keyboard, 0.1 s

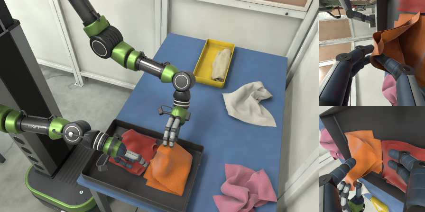R -79 816 438, 64 76 -9, -68 62 39, 61, tips 0 -40 145, 12 39 147, -12 38 147. L 35 770 493, -32 24 -91, 24 96 17, 0, tips 0 12 145, 12 -4 148, -12 -4 147. Base. Camera 892, 0 75 66, 100 0 0

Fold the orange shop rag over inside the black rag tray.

R> w1 z5 L> a1 f1 i1 j1
